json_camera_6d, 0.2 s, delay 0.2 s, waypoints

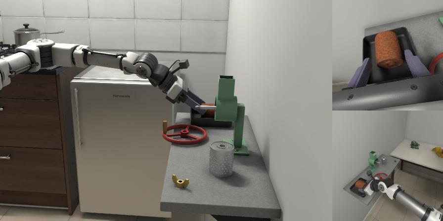R 115 -13 1169, 80 58 15, -6 33 -94, 68. Base. Camera 421, 1 -94 -33
{"arm": {"position": [0.115, -0.013, 1.169], "rotation": [0.593, -0.748, -0.298, -0.058, 0.330, -0.942], "gripper": 0.068}, "base": [0.000, 0.000, 0.000]}

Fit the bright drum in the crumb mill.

{"arm": {"position": [0.110, -0.039, 1.141], "rotation": [0.593, -0.748, -0.298, -0.058, 0.330, -0.942], "gripper": 0.076}, "base": [0.001, 0.000, 0.000]}
